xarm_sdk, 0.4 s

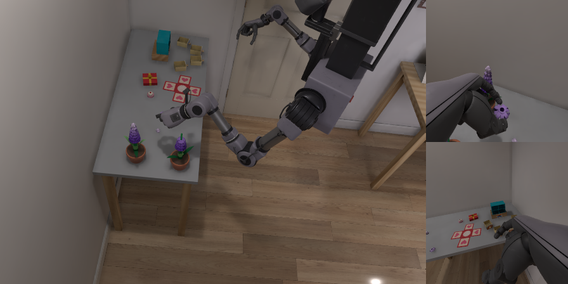R 551 -357 1003, -8 64 -77, 100 3 -8, 45, tips 15 5 124, 24 87 126, 5 44 74, -11 40 66, -27 37 59. L 583 353 1003, 57 -31 -76, -40 -91 7, 18, tips 15 -22 124, 22 -65 125, 5 -45 63, -12 -43 56, -28 -40 51. Base. Camera -53 1222 2296, 23 -55 -80, -84 -53 11
right.set_servo_cartesian([551.3, -356.8, 1003.2, -173.9, -39.6, 87.9])
right.set_gripper_position(400)
right.move_thumb(15.2, 5.3, 124.3)
right.move_index(24.2, 87.3, 125.6)
right.move_middle(5.0, 43.7, 73.8)
right.move_ring(-11.3, 40.2, 65.9)
right.move_little(-27.0, 37.4, 59.2)
left.set_servo_cartesian([583.1, 353.4, 1002.7, 174.9, -40.1, -20.6])
left.set_gripper_position(158)
left.move_thumb(14.6, -22.0, 124.2)
left.move_index(22.1, -65.2, 125.4)
left.move_middle(5.0, -44.6, 62.7)
left.move_ring(-11.8, -42.7, 55.9)
left.move_little(-27.6, -39.5, 50.7)
base.move(0.0, 0.0, 0.0)

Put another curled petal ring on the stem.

right.set_servo_cartesian([551.2, -356.6, 1003.1, -173.9, -39.5, 87.8])
right.set_gripper_position(397)
right.move_thumb(15.1, 4.8, 124.3)
right.move_index(24.1, 87.7, 125.8)
right.move_middle(5.0, 44.1, 73.0)
right.move_ring(-11.4, 40.3, 65.8)
right.move_little(-27.2, 37.5, 58.9)
left.set_servo_cartesian([497.5, 382.3, 1044.1, 174.1, -39.5, -6.2])
left.set_gripper_position(25)
left.move_thumb(16.5, -34.3, 122.1)
left.move_index(21.1, -54.2, 122.5)
left.move_middle(5.0, -44.8, 63.3)
left.move_ring(-11.6, -41.9, 56.5)
left.move_little(-27.3, -39.2, 50.9)
